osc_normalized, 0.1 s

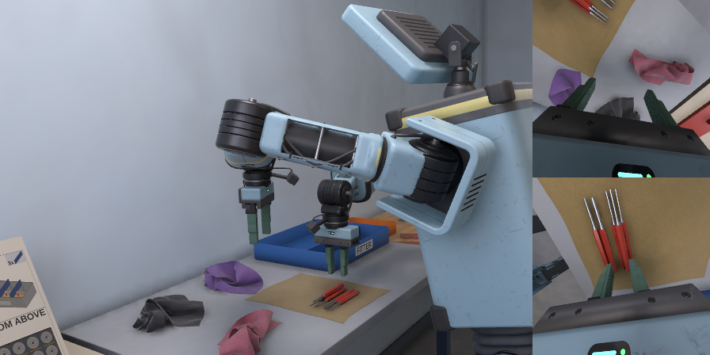R 375 -21 72, 0 0 -100, 100 1 0, 28. L 461 192 209, 0 -1 -100, -34 94 -1, 86. Base. Camera -379 1241 534, 61 -78 -14, -79 -61 -5

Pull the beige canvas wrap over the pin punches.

[-0.031, -0.039, -0.002, 0.000, 0.000, 0.000, 0.44, -0.060, -0.013, -0.042, 0.000, 0.000, 0.103, -0.44, 0.000, 0.000, 0.000]
